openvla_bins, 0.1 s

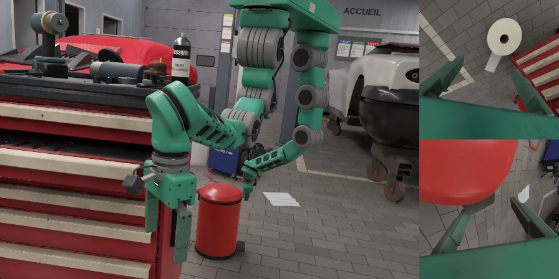R 206 298 1836, -2 62 79, 4 -78 62, 87. L -83 185 598, -9 97 22, -58 -23 78, 104. Base. Camera 1065, 9 -97 -22

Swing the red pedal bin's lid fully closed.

129 129 128 128 129 129 211 128 128 128 128 128 128 255 128 128 128
